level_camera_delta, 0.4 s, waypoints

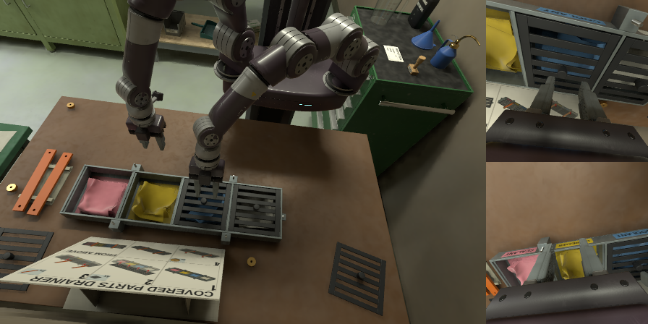R -236 666 469, 0 100 0, 100 0 -9, 42. L -55 701 320, -3 95 -30, 100 0 -9, 42. Base. Camera 812, 7 85 53, 100 -8 0

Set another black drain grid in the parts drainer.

R501500500 L649489453505509499500 B500500500
